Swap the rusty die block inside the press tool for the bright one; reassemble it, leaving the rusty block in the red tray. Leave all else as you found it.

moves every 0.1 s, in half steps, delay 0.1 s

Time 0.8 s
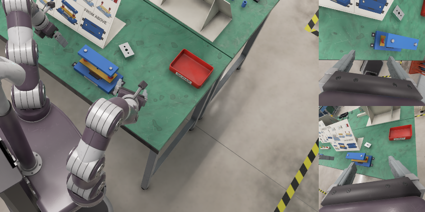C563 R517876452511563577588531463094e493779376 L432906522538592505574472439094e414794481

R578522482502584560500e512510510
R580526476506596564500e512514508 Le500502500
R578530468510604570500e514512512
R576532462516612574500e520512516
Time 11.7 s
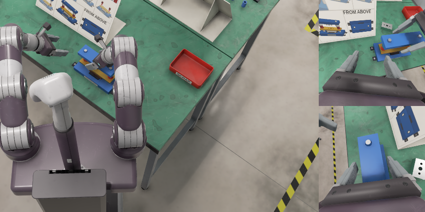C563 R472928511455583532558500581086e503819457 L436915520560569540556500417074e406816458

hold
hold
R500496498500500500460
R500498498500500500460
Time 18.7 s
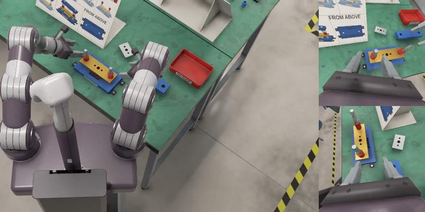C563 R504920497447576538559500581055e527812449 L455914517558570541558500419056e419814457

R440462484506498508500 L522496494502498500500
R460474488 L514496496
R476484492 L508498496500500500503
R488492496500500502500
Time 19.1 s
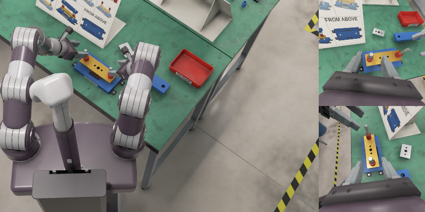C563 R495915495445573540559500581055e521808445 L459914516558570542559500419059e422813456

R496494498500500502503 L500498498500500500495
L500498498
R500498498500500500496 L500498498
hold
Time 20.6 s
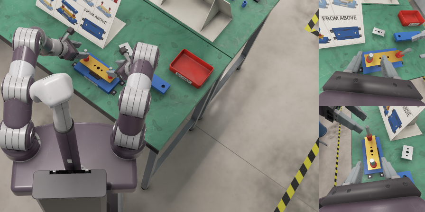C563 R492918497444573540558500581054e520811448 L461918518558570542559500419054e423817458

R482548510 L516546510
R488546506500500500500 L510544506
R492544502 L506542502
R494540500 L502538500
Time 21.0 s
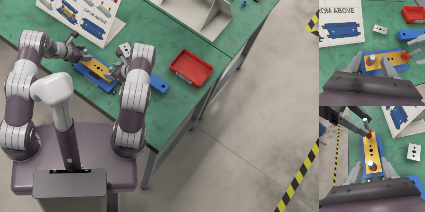C563 R489929499444573540558500581054e519821452 L463928520558570542559500419054e425826462

R498530500 L500530498
R500522498 L500522498
L500510498
hold
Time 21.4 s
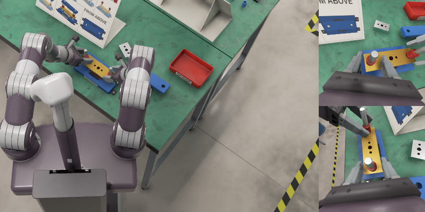C563 R489934499444573540558500581054e519825454 L464933520558570542559500419054e425831463

hold
R498498498500500500460 L498498498500500500460
R498500500500500500460 L498500498500500500460
R500500500500500500460 L500500498500500500460
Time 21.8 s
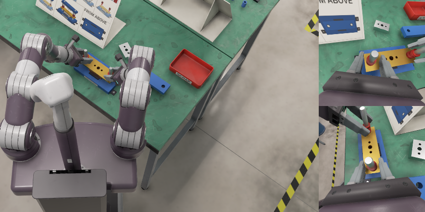C563 R489934499444573540558500581025e519825454 L463933520558570542559500419025e425831463

R500498498 L500498498500500500490
L500498498500500500490
L500498498500500500490
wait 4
R500488498 L500488498
R500474498 L500474496
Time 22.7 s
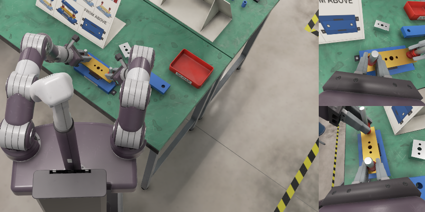C563 R489934499444573540558501581025e519825454 L463933520558570542559500419025e425830463

R498454496 L500454496
R498436496 L500436496
R498424496 L500422498
R500420496 L500420498
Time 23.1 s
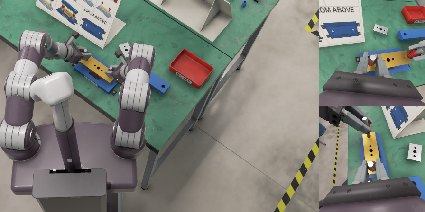C563 R489925499445573540559500581025e518818451 L463924520558570542559500419025e425823460

R504426494500500500500 L496428496
R510442490500502500500 L488444496
R524474486500508500500 L474474496
R538506480500512502500 L460506496
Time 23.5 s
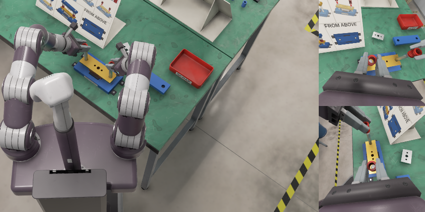C563 R490911498445573541559500580025e518805444 L462910520558570542559500419025e424812456

R554534474500516502500 L444534498
R568552468500520500500 L430554496
R574564462498524498500 L420568494
R572570460498524498500 L418570492e446556526
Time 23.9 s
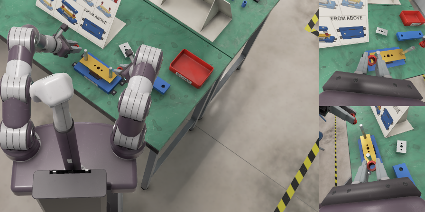C563 R503918492450572548570501572025e527811443 L449918519558570542558499419025e414819459

R556576470500518498500 L424572492e448560526
R536580480500510498500 L438574494
R518580490500506498500 L462576496
R506572496 L484570498
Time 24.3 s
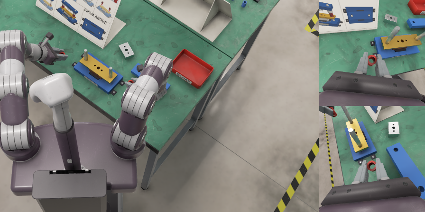C563 R513932487455572552576501564025e533822444 L436932518559569542558499419025e406829463

R502558496 L496556498
R500542498 L500540498
R500530496 L500528498
R500522496500500498529 L500520498500500502529
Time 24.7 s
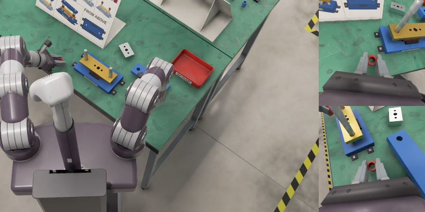C563 R513945486456572553577501564025e535834447 L434944518558570542559499419025e404841465

R500510498 L500510498
R498502498500500500500
hold
R500498498
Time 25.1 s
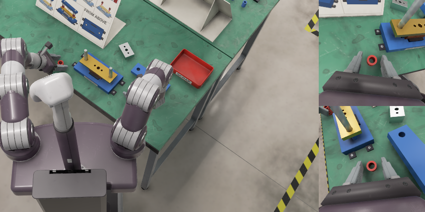C563 R513949486456573553577501564054e535837447 L434947518558570542559500419054e404843465

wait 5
R498498500
hold
hold
hold
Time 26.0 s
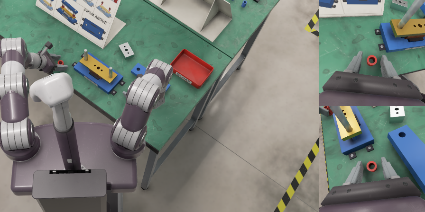C563 R513948486456573553577501564054e535837448 L434947518558570542559500419054e404843465

R500488498 L500496498
R500476498 L500494498
R500458498 L500488498
R498440498 L500482496
R496424498 L500476496
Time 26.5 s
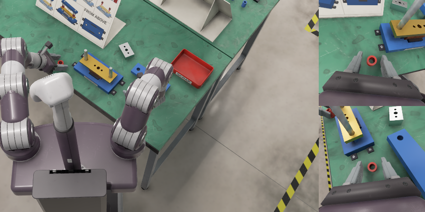C563 R513942486456573553577500563054e534829446 L434946518558570542559500419054e404841465

R492420502498498498503 L500472496
R478434510492496494500 L500466498
R464454518488494488505 L500466496500500500506
R450474526484490482500 L500466492500498500500
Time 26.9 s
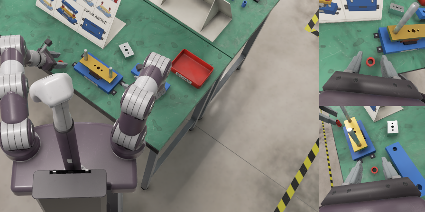C563 R511928488458576550576500564062e527815443 L434940518558570542559500419054e405835464

R440488530480488480505 L502468484498496500509
R436496532476488478500 L506468476498494500500
R436498532476488476505 L508470472498494502508
R440498530480488478500 L506474472498494502500
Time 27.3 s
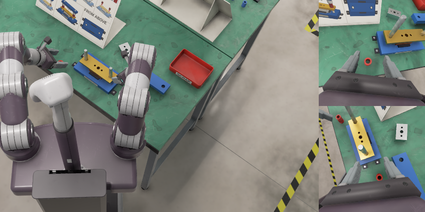C563 R499926495468589533571499571072e513809451 L435933514556571543562500421077e406827461

R446498526482490480500 L504478474498494502500
R452496524482490482504 L506480478498496502506
R456496524486492484500 L506484480498498502500
R458496524488492486500 L504486484500498500500
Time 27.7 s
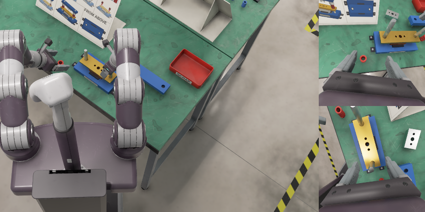C563 R487926501480596518564499577076e501807461 L436929510553572545565500424083e408821459

R460494524488492486503 L504486486500496500504
R464494522486494484500 L504486484
R470496520488494484500 L504488488498498502500
R480496516492496488500 L502492492
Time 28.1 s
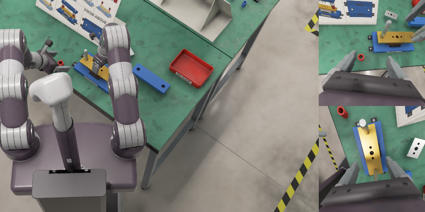C563 R479926506490599507560500580079e493811463 L436926507551573546566500425087e409818457

R488498508496498494500 L502494494500498500500
R496498502
R500496500500500500504 L502498496500500500504
hold
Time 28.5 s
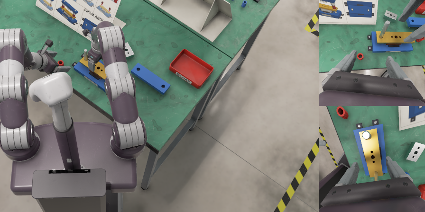C563 R477926508494600504558500581079e491813463 L436925506550573546567500426088e409817457

R500498498 L500498498500500500497
R500500498500500500497
hold
hold
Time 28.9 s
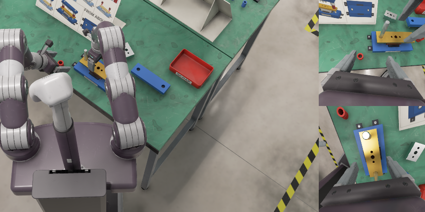C563 R477926508494600504559500581080e491813463 L436925506550573546567500426088e409817457

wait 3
R502508498
R502520498
R502534500
R502546502
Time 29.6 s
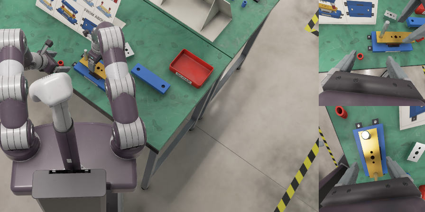C563 R477928508494600504559500581080e491815464 L436925506550573546567500426088e409817457

R502548500
R500544498
R500534498
R500524498
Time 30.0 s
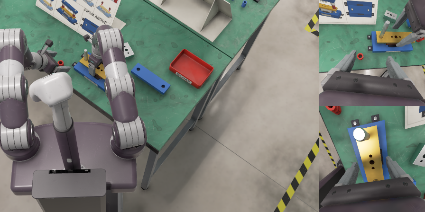C563 R477938508494600503559501581080e490822467 L436925506550573546567500426088e409817457

R502512498
hold
hold
R500498498502500500460
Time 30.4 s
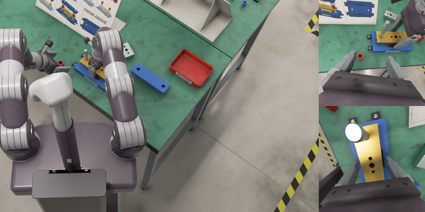C563 R477941508494600503559500581080e490825468 L436925506550573546567500426088e409817457

R500498498502500500460
R500498498500500500460
R502498498500500500460
R502498498500500500490
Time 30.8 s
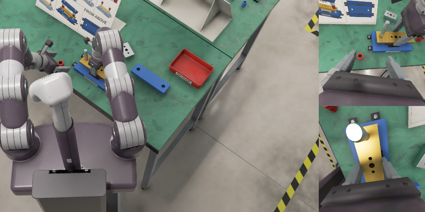C563 R477941508494600504559500581056e490825468 L436925506550573546567500426088e409817457

R500498498500500500490
R500498498500500500490
hold
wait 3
R502486498
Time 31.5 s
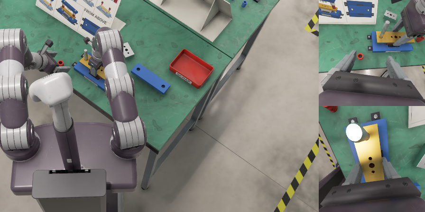C563 R477941508494600504559500581056e490825468 L436925506550573546567500426088e409817457

R502474498
R500452498
R500436496
R500422496
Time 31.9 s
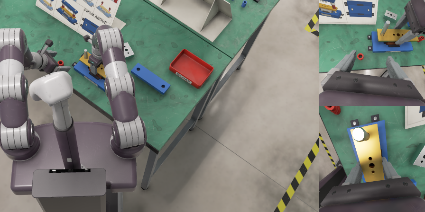C563 R477934508494600504559500581056e491819466 L436925506551573546567500426088e409817457

R502420496
R504412494
R508406492502500502500 L502498496
R524410480506502510500 L510498496
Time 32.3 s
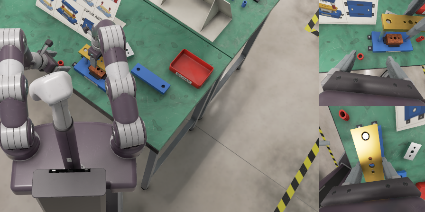C563 R477919508494600504559500581056e492810462 L436926506551573546567500426088e409817457

R542420470512502518500 L520500494500498500500
R562434458518504524500 L536504492500494500500
R576442450520506526500 L552506490500490502500
R584444446522506528500 L570508488500488502500
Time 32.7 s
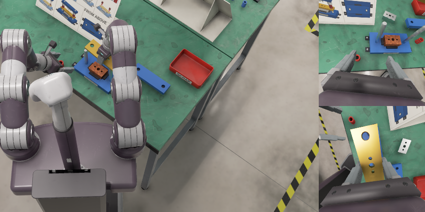C563 R486904501480597515560500580056e502794451 L442926505549573547569499428088e412817457

R584446444522506528500 L582512484498486502500
R582446446522506526500 L588512482498486500500
R578448448522506524500 L586510484500486500500
R568454454520504522500 L572510486500486500500
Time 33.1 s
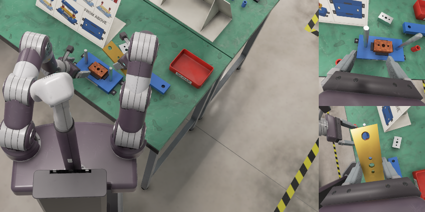C563 R504892490462587532564500577056e517783438 L459929503543574551576500435088e428819455

R556462460516504518500 L556508486500488500500
R538472472510504514500 L538504492
R522482484506502508500 L522502494500498500500
R508490492 L508500496500498500500
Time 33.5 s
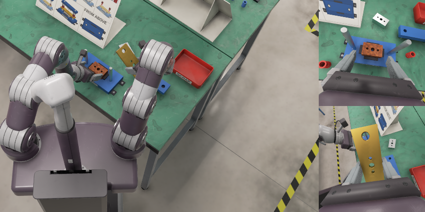C563 R514886483452577541566500575056e527780428 L471931501539575554581500441088e440821452

R500494494502500502500
R498494496 L498498498
hold
hold
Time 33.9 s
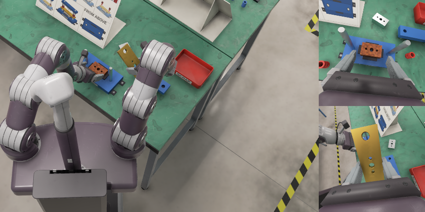C563 R515885483451577542566500575056e528780428 L471931501539575554581500441088e441821452

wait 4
L496498498
R498494496
hold
hold
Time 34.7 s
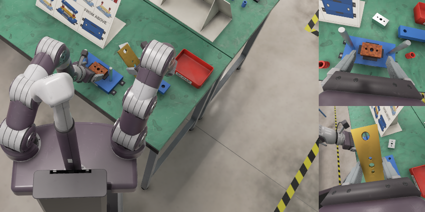C563 R515886483451577542566500575056e528780428 L471931501539575554581500441088e441821452

L504500506
R498494496 L510502516
R498494496 L520508528
L526516538
L522526532
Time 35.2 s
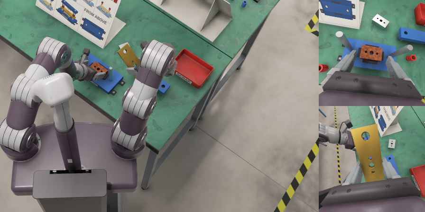C563 R515885483451577542566500575056e528780428 L474933505539575554581500441088e443823453

L512532520
L504528508
L500522500
L498512496
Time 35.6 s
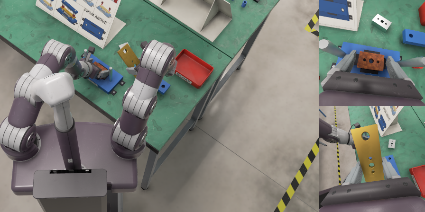C563 R515885483451577542566500575056e528780428 L477940511539575554581500441088e445832456

hold
hold
L498498498500500500460
L498498498500500500460
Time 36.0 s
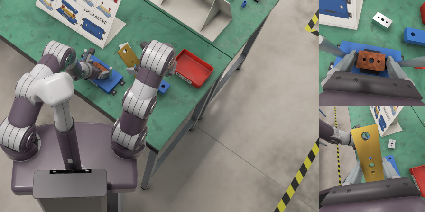C563 R515885483451577542566500575056e528780428 L477941510539575554581500441088e445832456

L498498498500500500460
L498498498500500500490
L498498498500500500490
L498498498500500500490
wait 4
L498486498
L498474496
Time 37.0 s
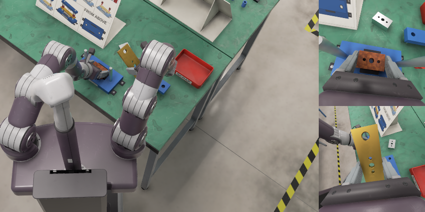C563 R515886483451577542566500575056e528780428 L477941510539575554581500441076e445832456

L496456494
L492446488
Re500502500 L480448472e490452492
L468458456
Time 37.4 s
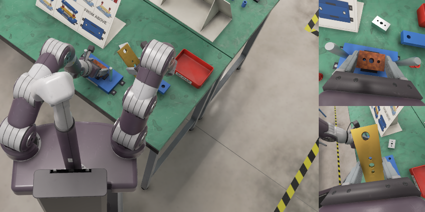C563 R515885483451577542566500575056e528780427 L476933509539575553581500441076e443823454

L464458452
L466448458
L478426472
L490408488
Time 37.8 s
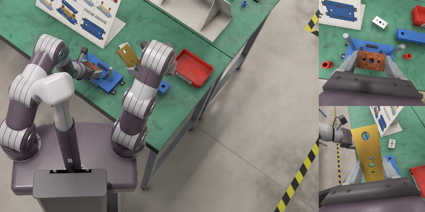C563 R515886483451577542566500575056e528780428 L469923500539575553581500442076e439811448

L488410508502498500500
L478424524502494500500
L458450546502486498500
L440470566502480498500
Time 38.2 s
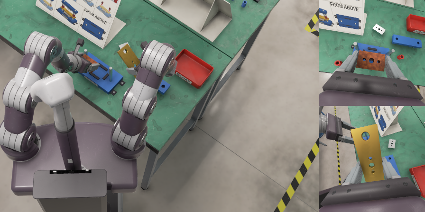C563 R515885483451577542566500575056e528780428 L466907502537575555583500444076e434800443

L426486578500476500500
L422490582500472500500
L420492584502472500500
L422490580504474500500
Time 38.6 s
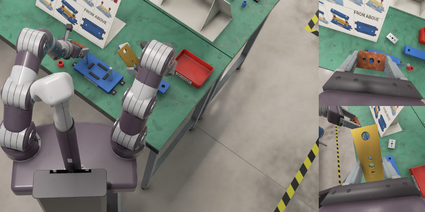C563 R515886483451577542566500575056e528780427 L451906520527576560592499460076e427803449

L434490566502478500500
L448492552502482500500
L466498532502488500500
L482502516502494500500
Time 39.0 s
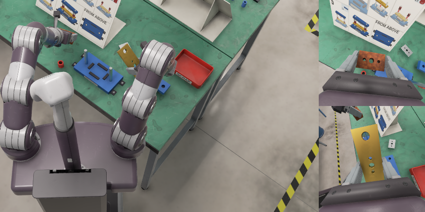C563 R515885483451577542566500575056e528780427 L439906533518576563596500473076e424808453

L492498504
L496496498502498500500
hold
hold
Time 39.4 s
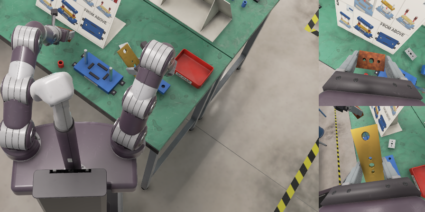C563 R515885483451577542566500575056e528780427 L437907535516575564597500475076e423809454

hold
B501500495
B501499485
B502499474
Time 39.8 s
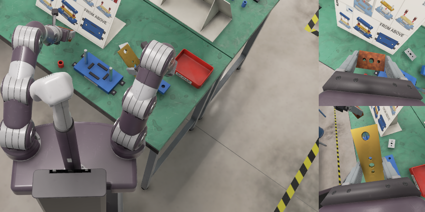C563 R516885482452577543566500575056e528780427 L439907535517575564597500474076e424809454

B503498464
B505498454
B505497444
B506497436
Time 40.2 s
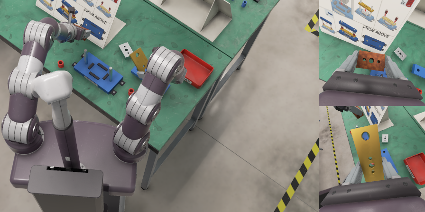C563 R531885476458577549576500565056e536780420 L462907539526575561592500461076e436809461

B506497430
B507496426
L498494494 B507496422
B507496419
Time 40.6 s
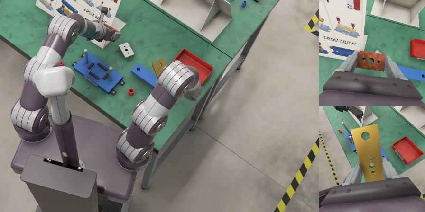C563 R552885463470577557588500547056e545780406 L499907539538575554582500442076e457809468

B507496418
B508496420
B507496423
B506496427
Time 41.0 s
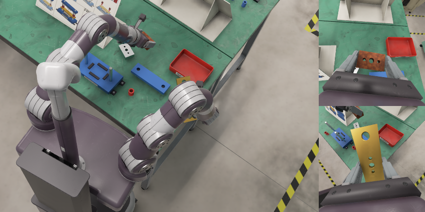C563 R572886443484577562597500524056e551780390 L538907530550575543566500425076e480809471

B506497432
B506497439
B505497447
B504498456
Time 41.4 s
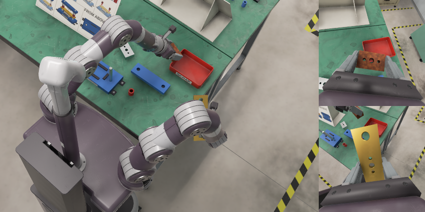C563 R582885426495577564600500508056e553780379 L563907518556575535552500415076e495809470

B503499466
B502499477
B501499488
hold
